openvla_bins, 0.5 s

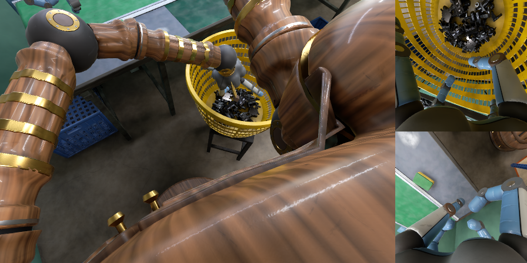R -380 -381 578, 0 41 91, -79 57 -25, 15, tips 0 0 179, 34 0 132, 0 34 132, -34 0 132. L 153 -233 867, 25 -1 97, -46 88 13, 56, tips 0 38 179, 146 0 158, 0 -38 179, -146 0 157. Camera 1379, 0 -41 -91

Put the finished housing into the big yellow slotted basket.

128 128 128 128 128 128 19 128 128 128 128 128 128 128 128 128 128 128 128 125 103 60 128 128 128 73 128 128 128 128 128 128 128 128 128 128 128 128
